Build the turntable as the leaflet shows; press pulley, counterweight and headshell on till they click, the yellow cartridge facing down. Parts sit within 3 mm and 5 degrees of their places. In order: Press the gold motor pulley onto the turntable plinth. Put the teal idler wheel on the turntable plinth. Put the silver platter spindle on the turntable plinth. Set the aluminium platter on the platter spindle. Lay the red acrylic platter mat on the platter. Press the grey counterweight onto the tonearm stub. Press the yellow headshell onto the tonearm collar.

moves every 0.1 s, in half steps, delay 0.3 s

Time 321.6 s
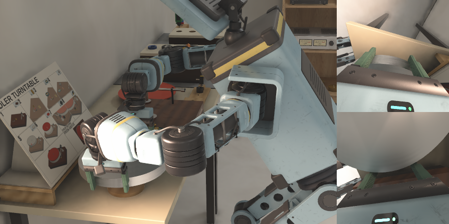C523 R465686639496598482403500523091e498639719 L450687570505598518403501523090e504629507

R523470568492506501500 L517472603506506498500
R525482574493508503500 L517484612506506500500e444482548
R526490576494508502500 L519492613506506500500
R526492576494506500500 L519492613506506500500
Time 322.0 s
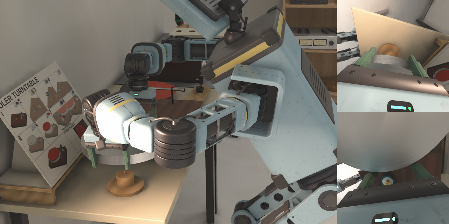C523 R470676655495598482403500526091e502634732 L452677587505598517403501526090e496626513

R526492576492506501500 L519494613507506497500
R526492576493508503500 L519492613508506499500
R527494578494506502500e562498570 L519492613506506500500e447488573
R525492578494506502500e565496567 L520492615506506500500e455486582
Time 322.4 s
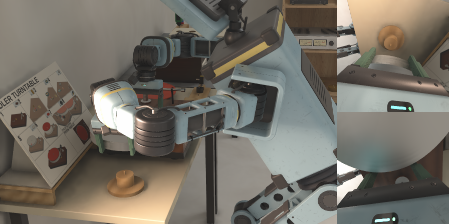C523 R475676672495598482405500530091e513635750 L455677605506598517405501530090e484624525

R524492577493506503500e570500562 L519492613e458492584
R524492577493506503500e575502558 L519494613508504499500e461496585
R524492577494506502500e576498551 L519492613508506499500e464496588
R524494577494506502500 L519492613e471496595
